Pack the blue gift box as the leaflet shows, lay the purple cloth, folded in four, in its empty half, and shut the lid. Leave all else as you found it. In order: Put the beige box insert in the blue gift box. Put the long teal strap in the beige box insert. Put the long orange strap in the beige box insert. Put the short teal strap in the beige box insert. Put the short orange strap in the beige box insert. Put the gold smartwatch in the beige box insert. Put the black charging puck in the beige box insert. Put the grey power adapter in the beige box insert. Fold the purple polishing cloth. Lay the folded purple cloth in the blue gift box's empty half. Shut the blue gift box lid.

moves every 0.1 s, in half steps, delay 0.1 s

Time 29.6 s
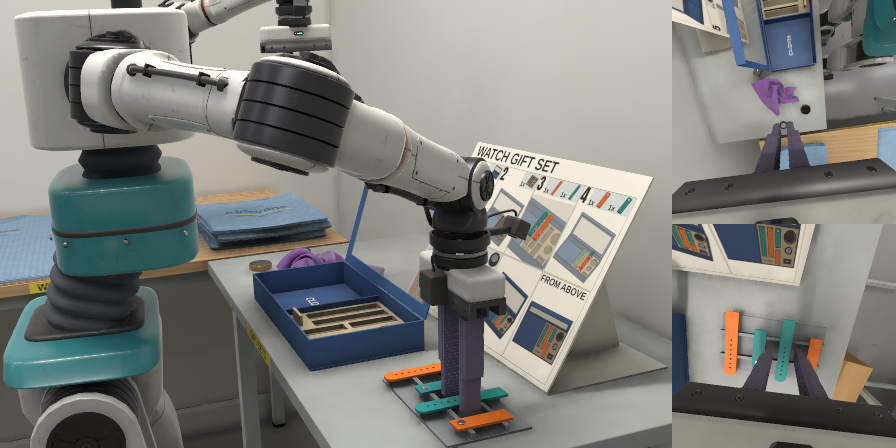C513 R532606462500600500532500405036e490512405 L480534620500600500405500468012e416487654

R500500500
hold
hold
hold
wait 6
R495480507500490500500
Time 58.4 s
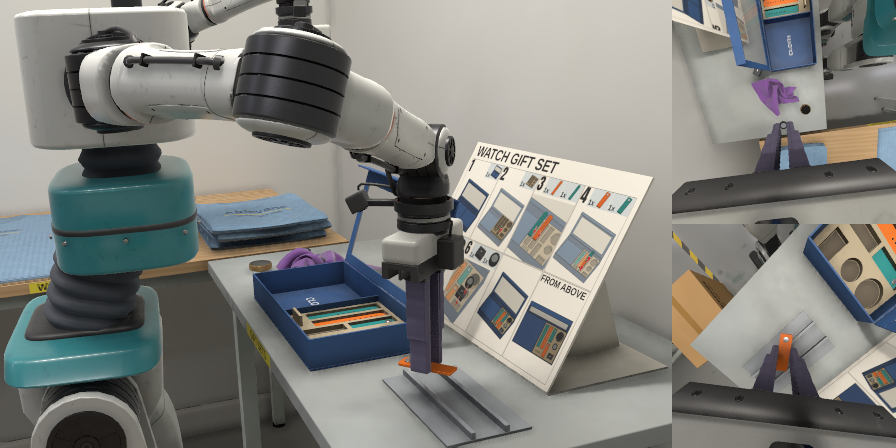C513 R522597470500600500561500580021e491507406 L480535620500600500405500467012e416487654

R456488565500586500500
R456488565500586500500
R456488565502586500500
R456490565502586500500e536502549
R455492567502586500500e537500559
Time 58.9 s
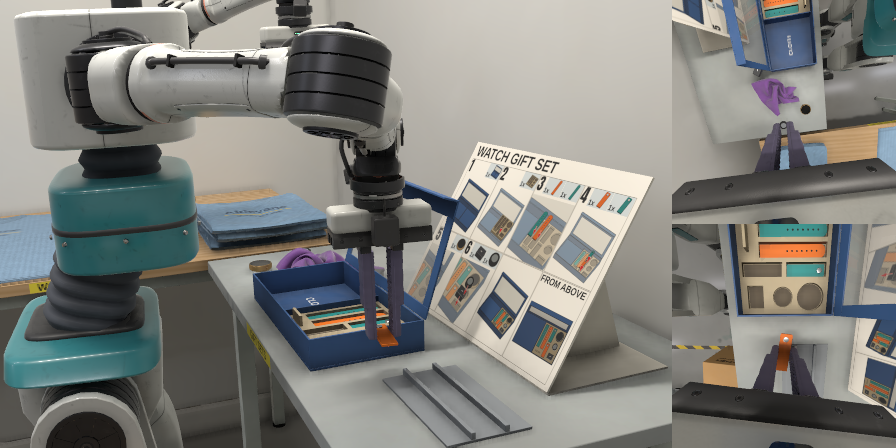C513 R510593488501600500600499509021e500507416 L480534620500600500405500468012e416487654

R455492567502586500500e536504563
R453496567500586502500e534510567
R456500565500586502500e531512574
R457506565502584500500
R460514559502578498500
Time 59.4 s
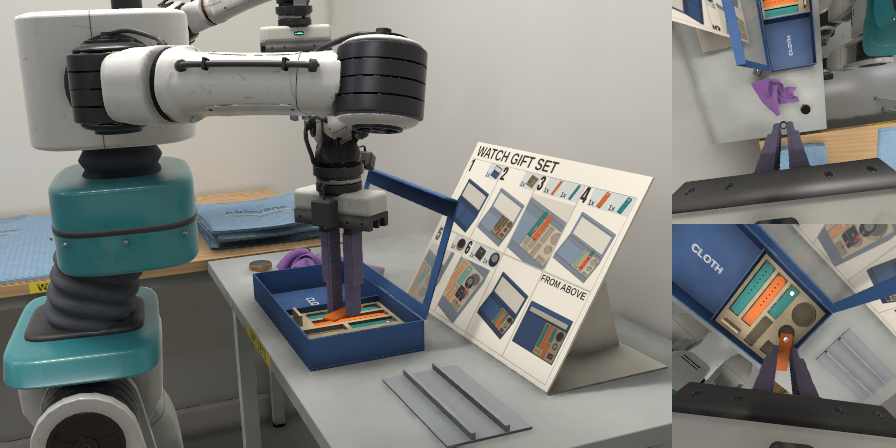C513 R497592507500600499574500433021e510509435 L480534620500600500405500468012e416487654

R468520546500562500500
R478528533500544500500
R488532517502522500500
R497530506502506500500
R500516500
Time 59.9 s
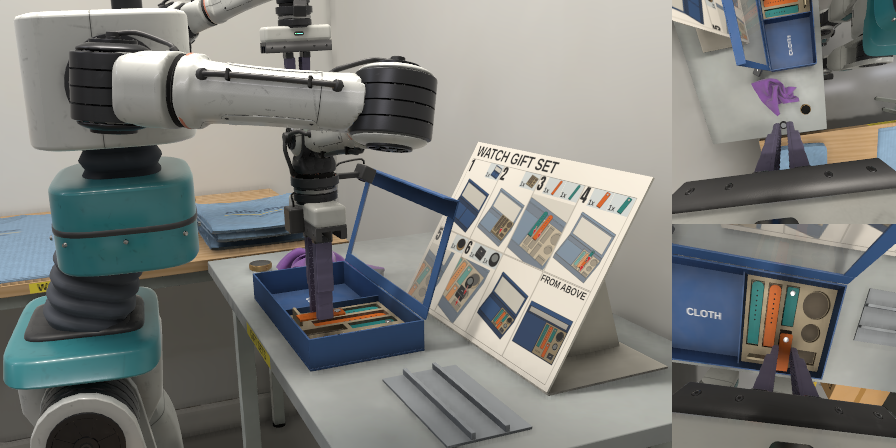C513 R489598518500600499533499406021e513516449 L480534620500600500405500468012e416487654

R500504500
hold
hold
hold
R502504500503502492500
R504508501504502486500
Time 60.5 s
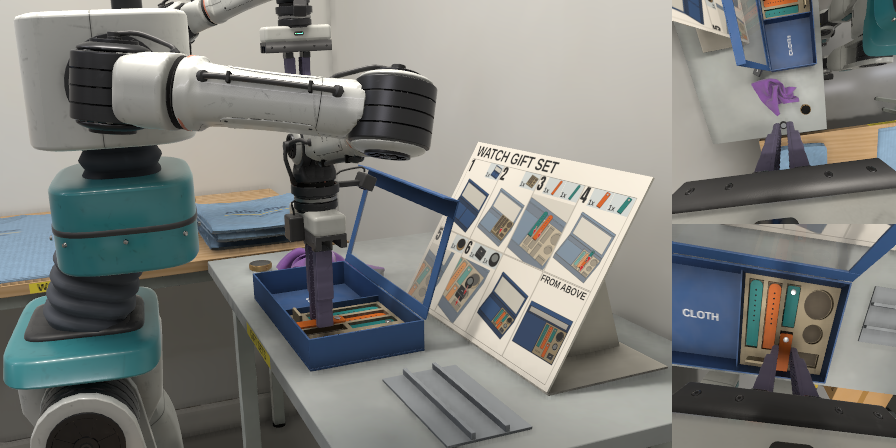C513 R489601519500600500533500405021e513517449 L480534620500600500405500468012e416487654

R504510501503500488500
R502512502503500492500
R496510499502500496500
R494504497
hold
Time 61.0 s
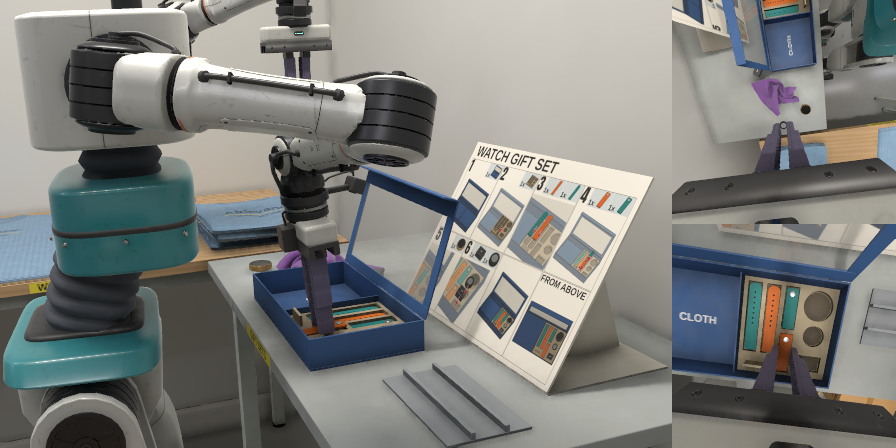C513 R490603519509600503532500405021e513519449 L480534620500600500405500468012e416487654

hold
R500500500500500500510
R500500500500500500505
hold
hold
hold
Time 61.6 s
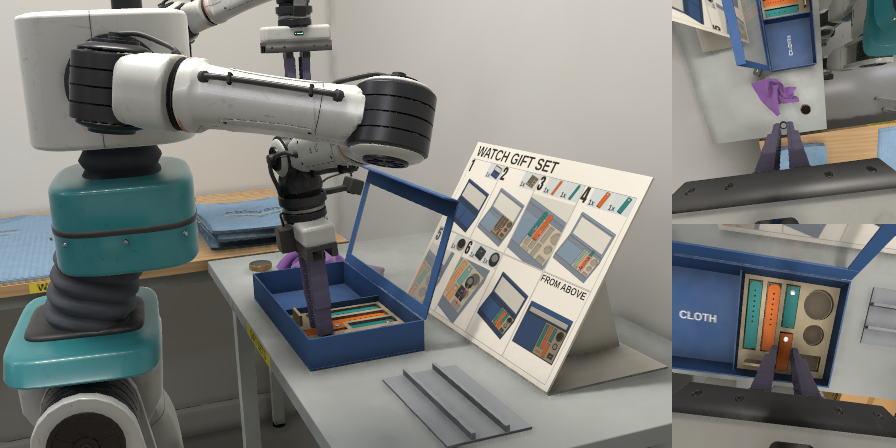C513 R489603518509600503532500405029e513519449 L480534620500600500405500468012e416487654

hold
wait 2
R500472500 L490524501500492500540
R502444496e503464492 L479552503500484500540
R513428473e496450465 L469578506500480500540
R527422449498500502500e488442432 L463596505500474500540
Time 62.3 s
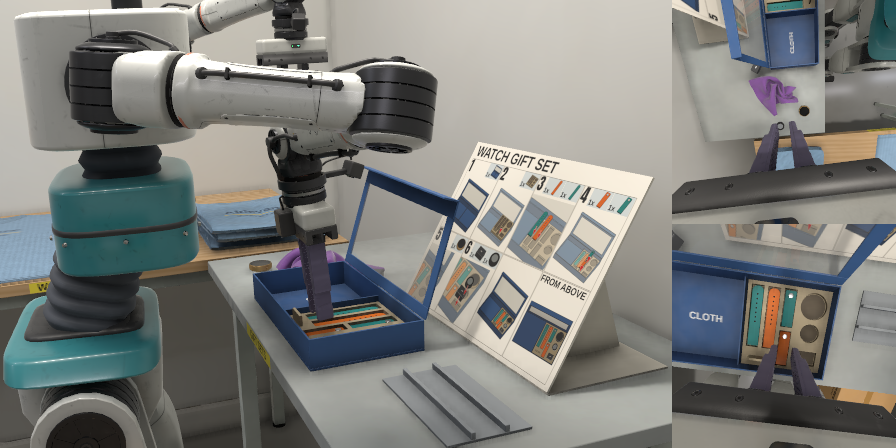C513 R490595517509600503532500405026e513515448 L477542621500600500408500460031e414490655

R537420432498500504500 L457604503500470500519
R542418423498500504500 L455608504500470500500
R543418419498500504500 L455612506500470500500
R543418419497500506500 L455612506500470500500
R543418419 L457608505500470500500
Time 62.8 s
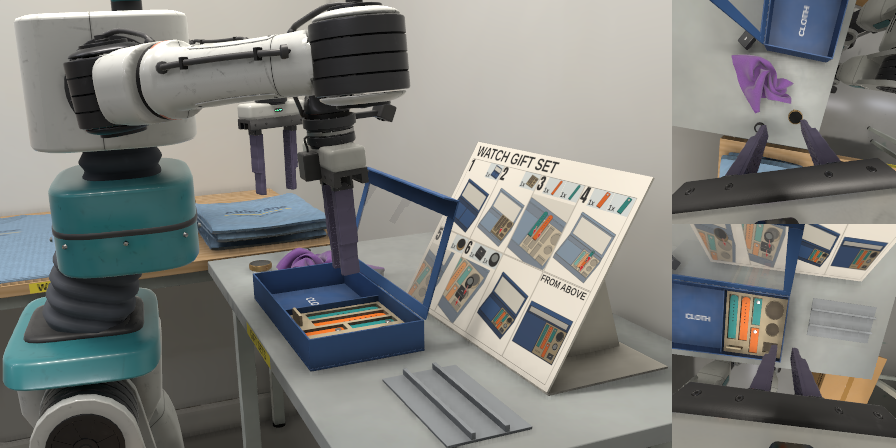C513 R500572497506600502532500405026e504502423 L465573622500600500423500436061e400504656

R543420419498500504500 L459600505500472500500
R545420419497500506500e448480447 L465582504500476498500
R545418419e453482458 L475564503500482498500
R542420421496500503500e462486467 L482546502500488500500
R540428426496500503500 L486532502500492500500
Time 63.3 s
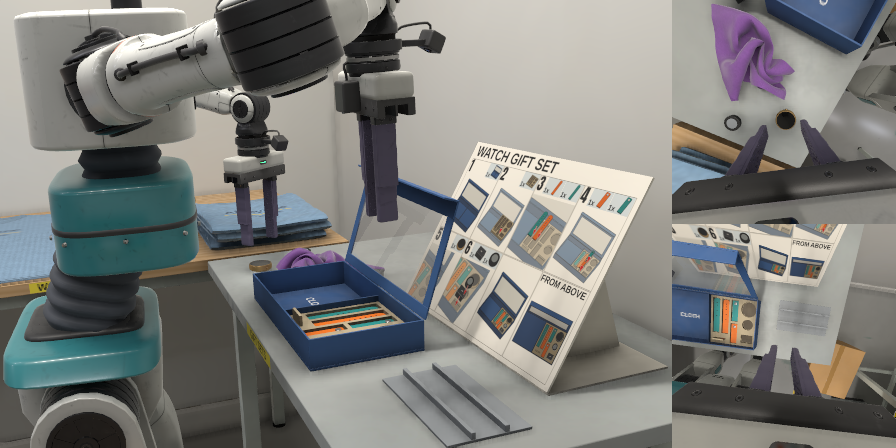C513 R512549475503600502532501405026e488496405 L456596623500600500440500420061e391510655

R534440440498500504500 L494518503500496500500
R526454453 L498506502500498500500
R521466464
R515476474
R508486487
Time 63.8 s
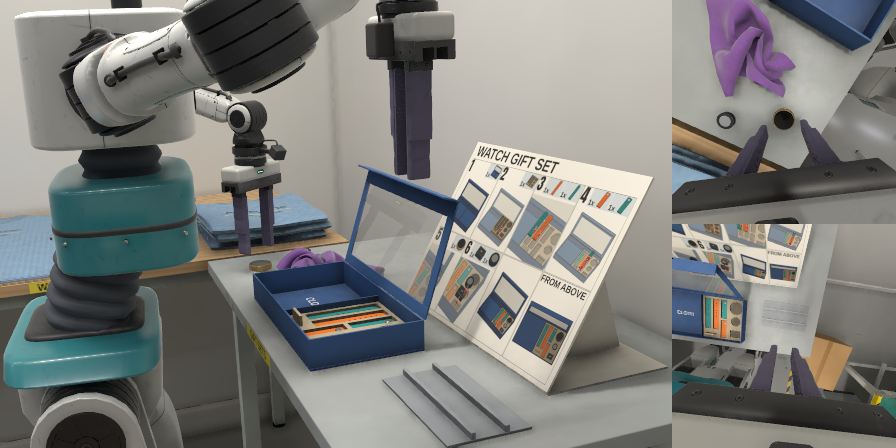C513 R519535461500600501532501405026e483495401 L454600623500600500442500418061e390510655

hold
hold
hold
hold
L500518500
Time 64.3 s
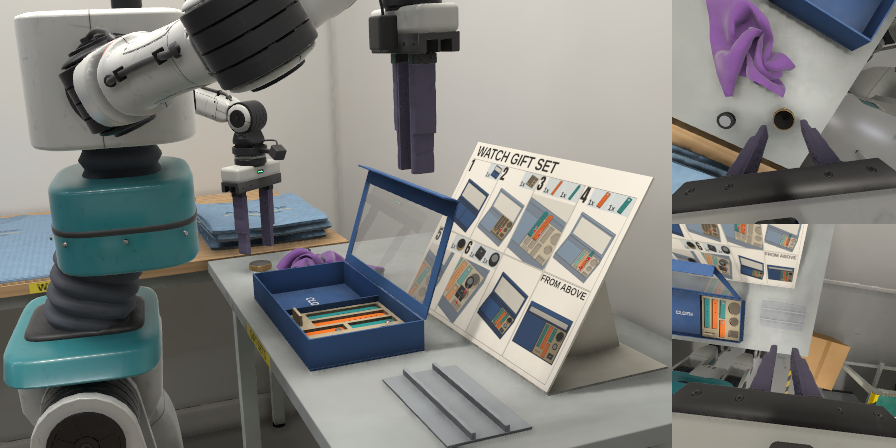C513 R520534460501600500532500405026e483494401 L454600623500600500442500418061e390510655

L500534500498500500500
R500500500500500502500 L500534500
L500526500
L500518498
L500512500
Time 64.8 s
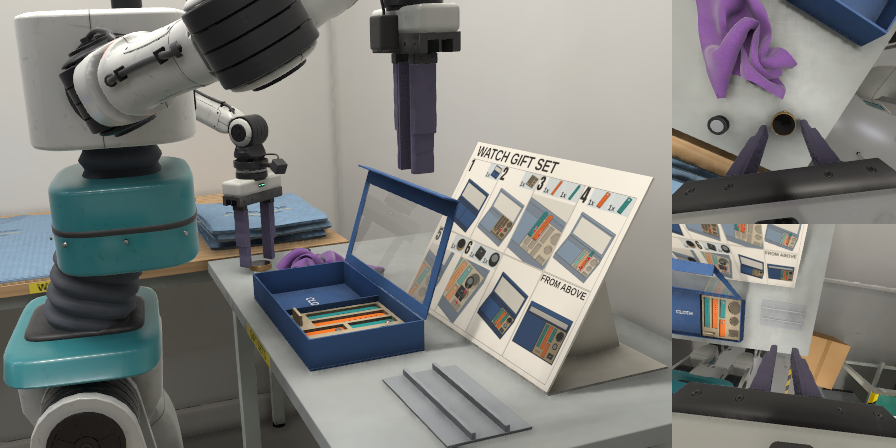C513 R520534460500600500532500405026e483494401 L454607623500600499442499418061e393510655

L500508500
L500502500
hold
hold
L500500500500500500474
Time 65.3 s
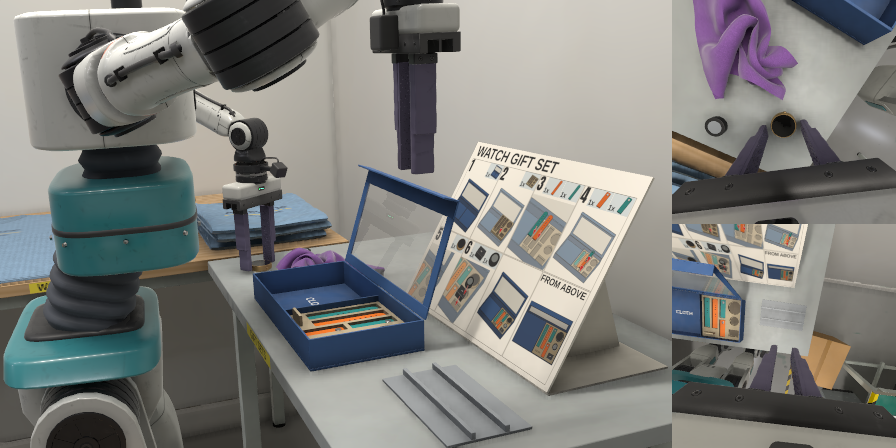C513 R520534460500600500532500405026e483494401 L454608623500600500442500418061e394510655

hold
hold
hold
hold
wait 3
L501478490
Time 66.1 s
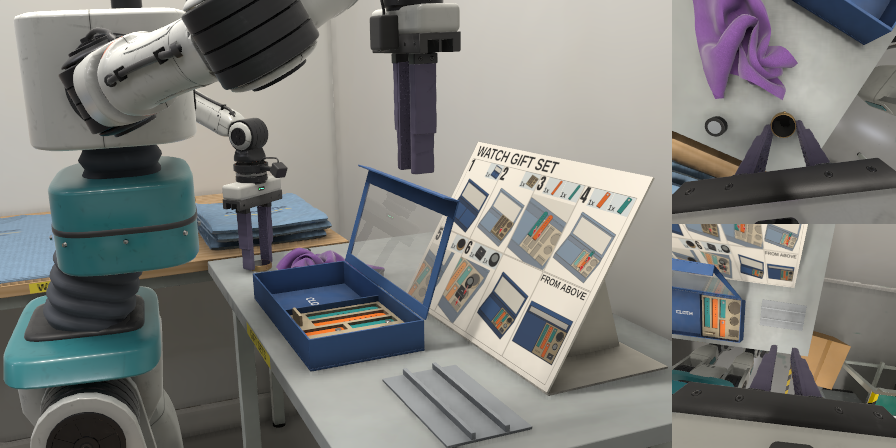C513 R520534460500600500532500405026e483494401 L454608623500600500442500418044e394510655

L505456476
L515450447500498500500
L524456418
L537462402500496500500e614486510
L543468397500494500500e637490499
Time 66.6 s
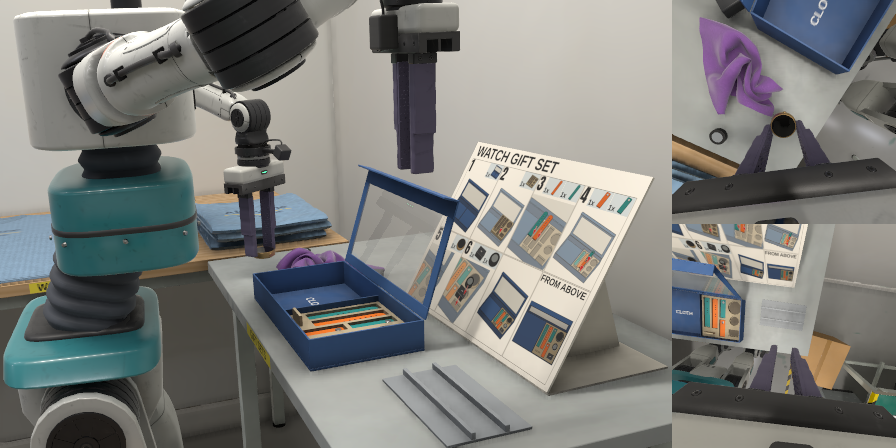C513 R520534460500600500532500405026e483494401 L458597609500600500444500417044e401508657

L548476395e650488481
L554482394498496500500e652486465
L557486396498494500500e641488451
L557490396498494500500
L559492397498494500500
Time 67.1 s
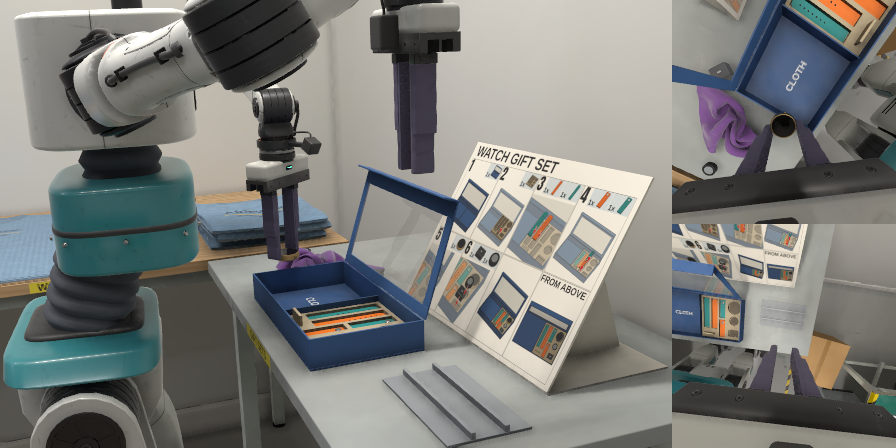C513 R520534460500600500532500405026e483494401 L473591580500600501448501415044e442504649

L561494397498494500500
L561496397498494500500e592502413
L563498397498496498500e580502407
L565498399498496498500e568506406
L565500401498496498500e556508404
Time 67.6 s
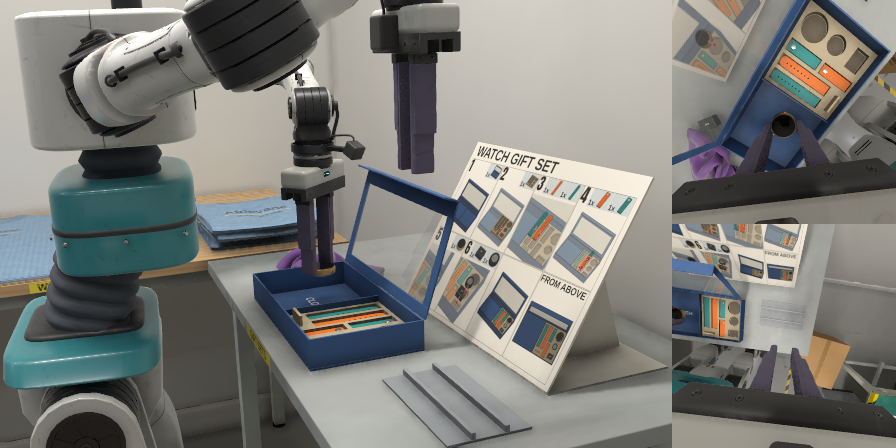C513 R520534460500600500532500405026e483494401 L489590551499600501452500412044e471505624

L567504402498496498500e548514405
L569506404498496498500e539514402
L568510408498496498500
L565514416
L554520436
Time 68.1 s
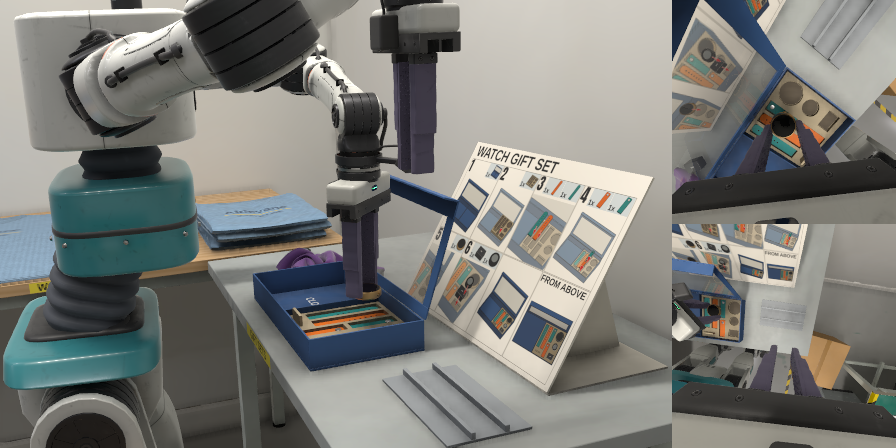C513 R520534460500600500532500405026e483494401 L507592524499600500456500410044e484509596

L540526459499498496500
L525532481
L510532497500500498500
L504520502
hold
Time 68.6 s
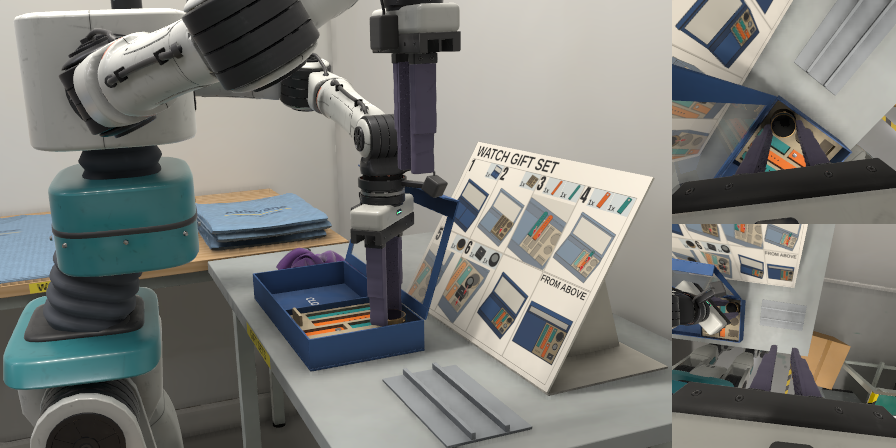C513 R520534460500600500532500405026e483494401 L514599515500600500456500410044e485515583

hold
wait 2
L500504502
L498510502
L498512502
L500512500
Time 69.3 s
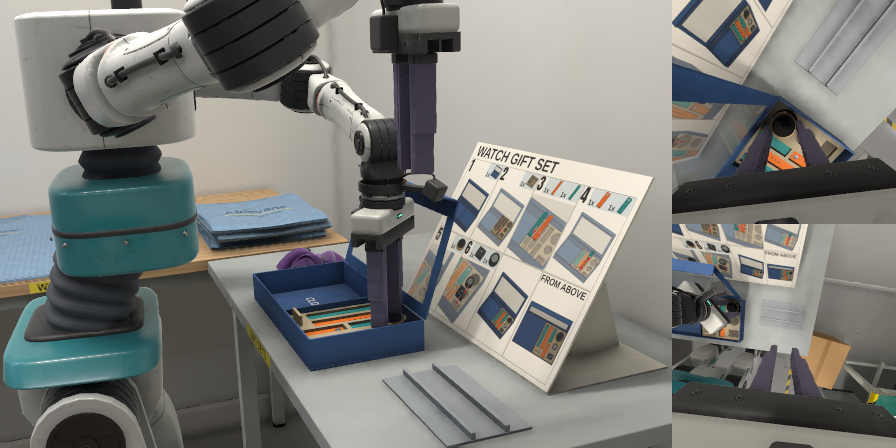C513 R520534460500600500532500405026e483494401 L514600516500600500456500410044e485516583

L500512500
L500512500
hold
hold
hold
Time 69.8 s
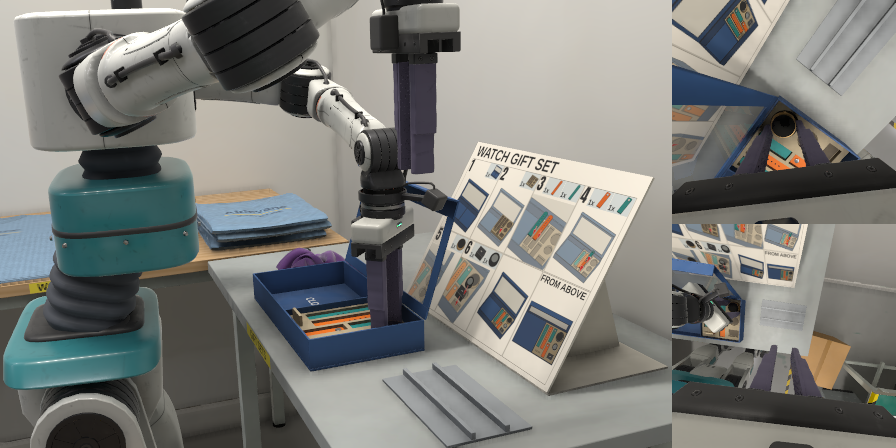C513 R520534460500600500532500405026e483494401 L514604516500600500456500410044e485518583

hold
L500500500500500500510
L500500500500500500504
hold
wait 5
L500476500e501478504
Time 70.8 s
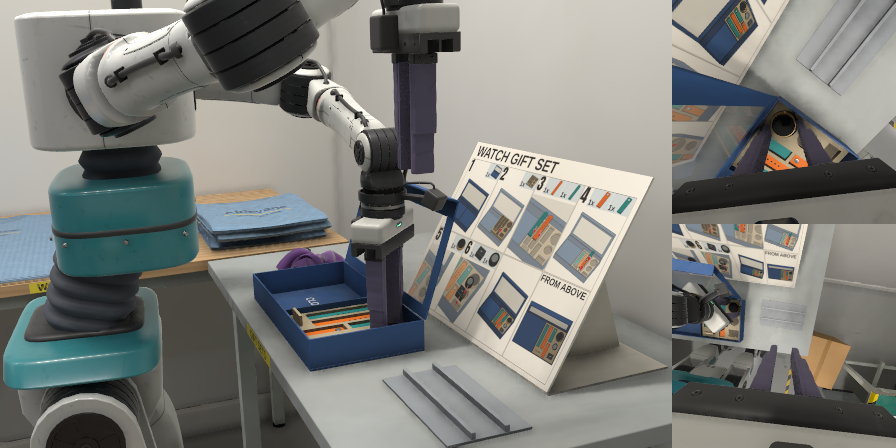C513 R520534460500600500532500405026e483494401 L514604516500600500456500410048e485518583

L495452505500500500503
L480450530
L460462559
L449478584
L444492596e475480602
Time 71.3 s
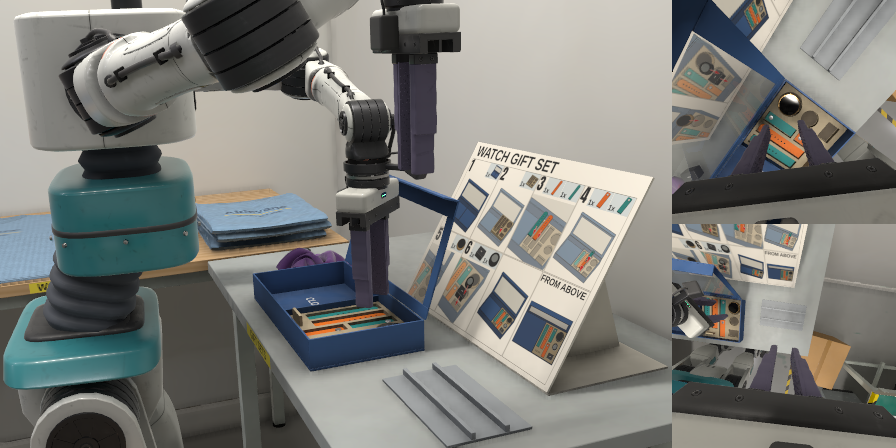C513 R520534460500600500532500405026e483494401 L509594522501600500456500410051e485511592

L443500602
L448500606
L454500609
L456502611502502502500e438488595
L460502612502504502500e428486590
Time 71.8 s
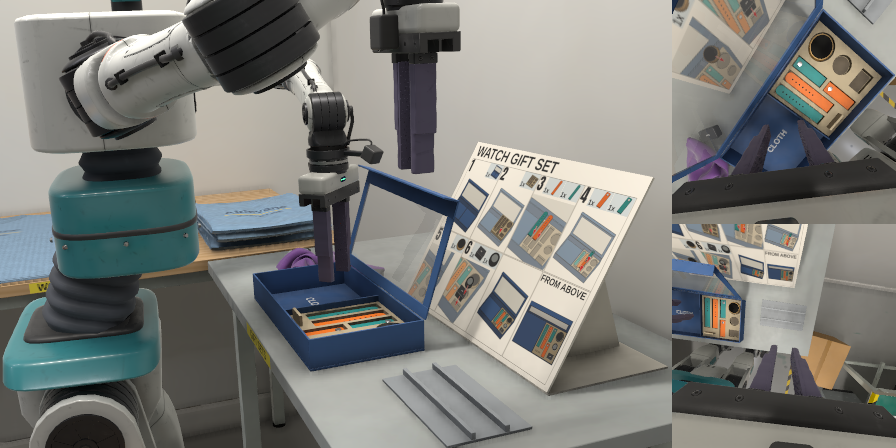C513 R520534460500600500532500405026e483495401 L494593554501600500456500410051e474507621

L464502612e416492588
L467502615502504502500e409496579
L471500615502506502500e400494574
L474502614502506500500e397498562
L476504614502504500500e395500551
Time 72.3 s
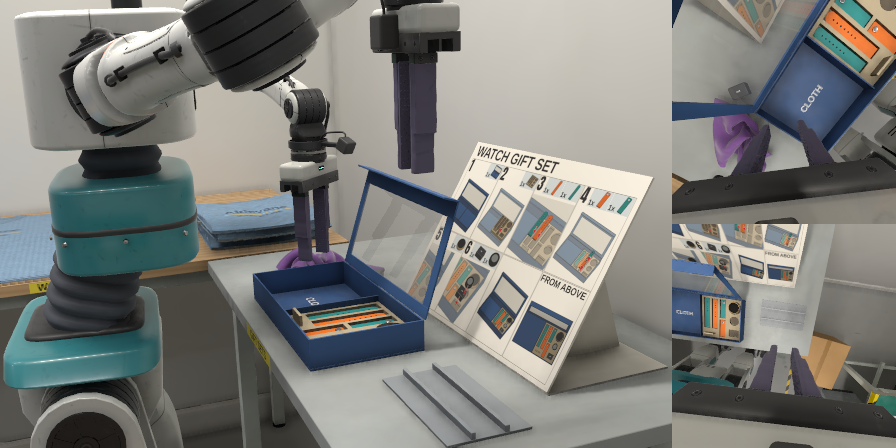C513 R520534460500600500532500405026e483494401 L484593586500600499452500412051e449505645

L481506615502504500500e398502540
L483508615502506502500e403504530
L483510617502508500500e411506519
L483514615502506500500
L486516611502506500500
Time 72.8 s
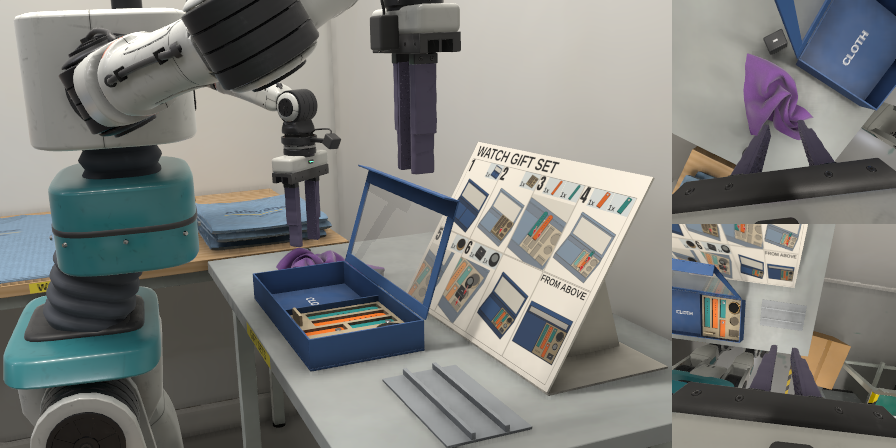C513 R520534460500600500532500405026e483494401 L479595618500600499447500415051e420506656

L487516603502506500500
L489514585502506500500
L492512565
L496510548502504500500
L498508534
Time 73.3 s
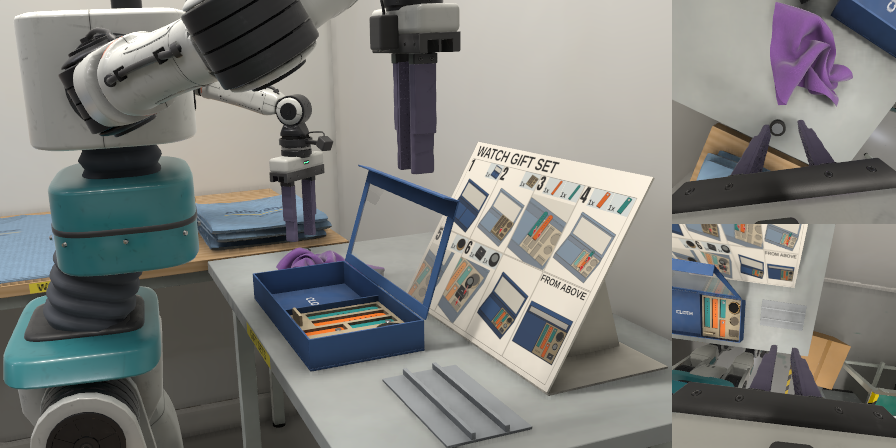C513 R520534460500600500532500405026e483494401 L476599641500600499443500418051e407508657

L498504518
hold
hold
L500500500
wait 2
L502518500
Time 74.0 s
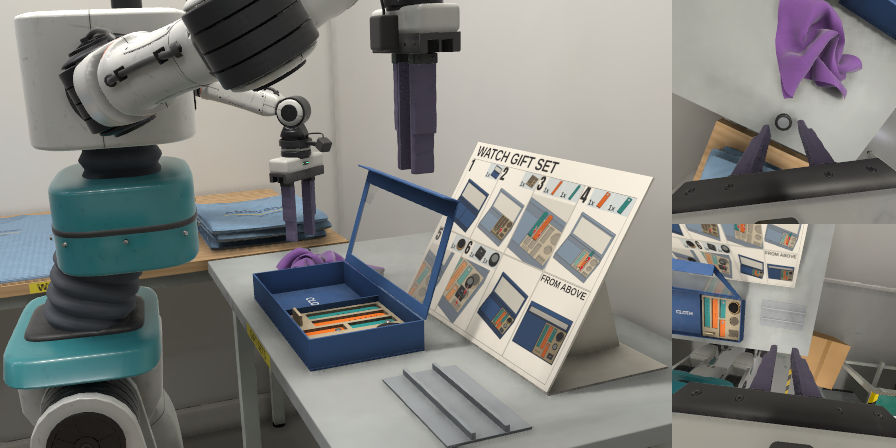C513 R520534460500600500532500405026e483494401 L476600645500600500442500418051e406508657

L502534500
L502534500
L500526500
L500518500
L500512500
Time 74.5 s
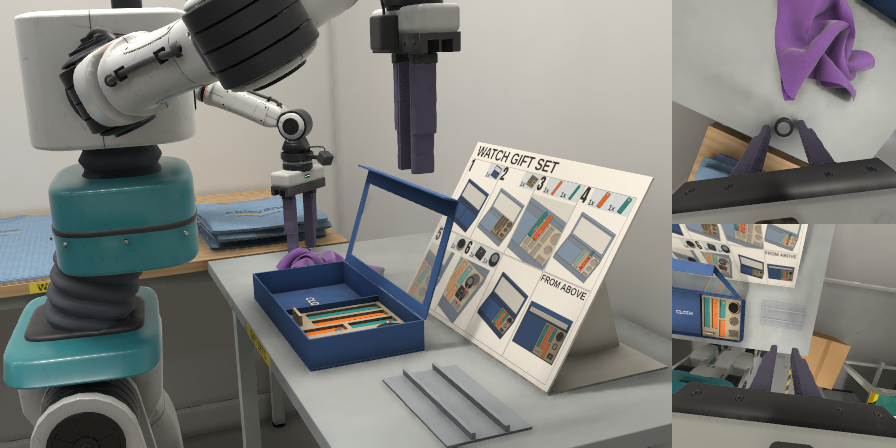C513 R520534460500600500532500405026e483494401 L476607645500600500442500418051e409509657

L502506500
L500502500
hold
hold
L500500500500500500473
hold
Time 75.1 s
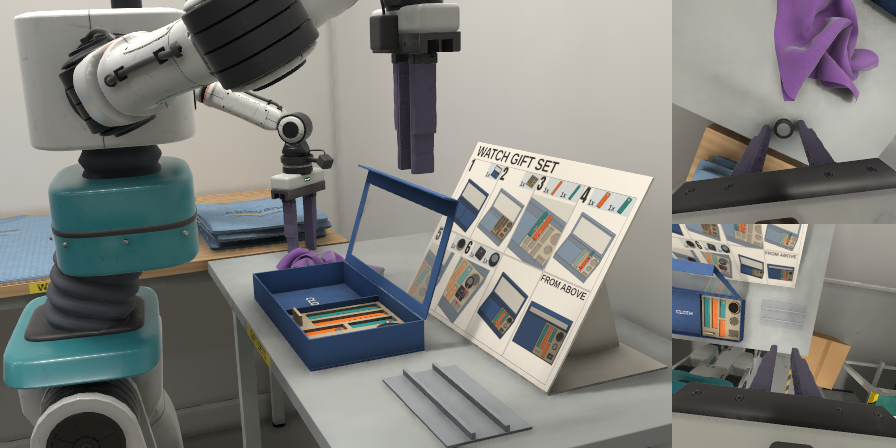C513 R520534460500600500532500405026e483494401 L476608645500600500442500418051e409509657

hold
hold
hold
hold
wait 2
L499478490
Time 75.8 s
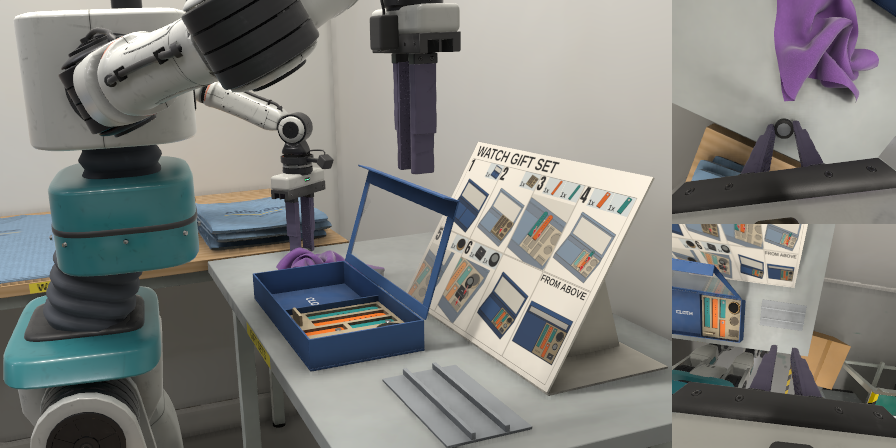C513 R520534460500600500532500405026e483494401 L476608645500600500442500418034e409509657

L497458473
L493454443500498500500
Re500500500 L489462412e506488501
L493464394500498500500
L498466387498496502500
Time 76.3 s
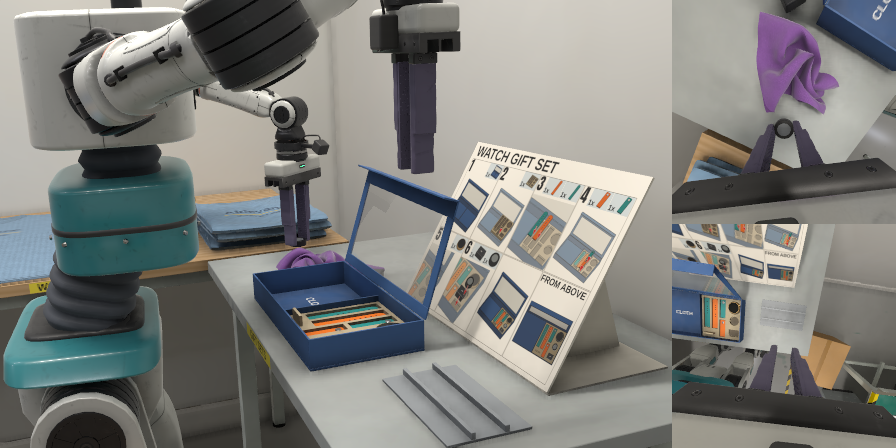C513 R520534460500600500532500405026e483494401 L475598630501600501443501418034e408508657

L505474384498496502500
L513480383498496502500e586486491
L519484383498496502500e605486479
L525486384498496500500e611488470
L527492382498496500500e616494456
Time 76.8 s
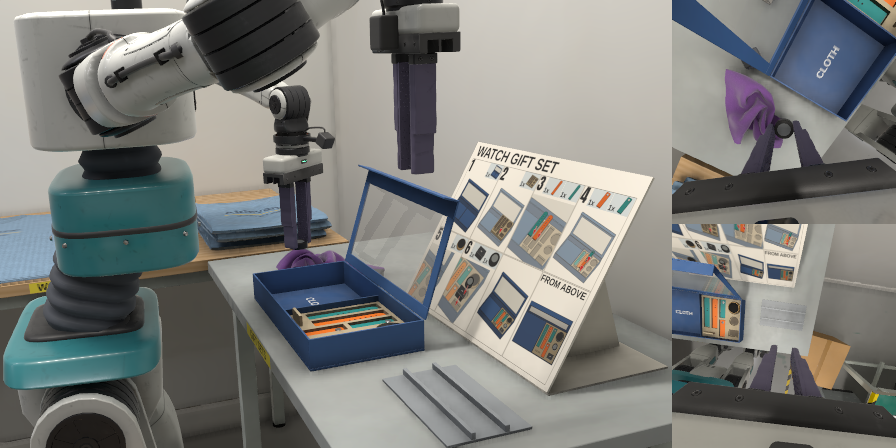C513 R520534460500600500532500405026e483494401 L477592601500600501446501416034e429505654

L529494383498494500500e616494444
L531494385498494500500
L535494385498496500500
L535498383498496500500
L535500385498496498500
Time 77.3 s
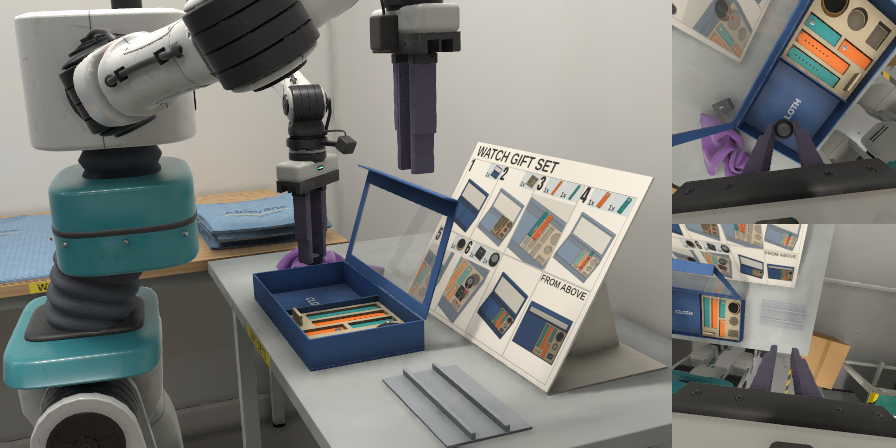C513 R520534460500600500532500405026e483494401 L485590568499600501450500413034e461504636

L535500385498496498500e573504400
L537502386498496500500
L537506386498496500500
L536508388498496498500
L536508392498496498500
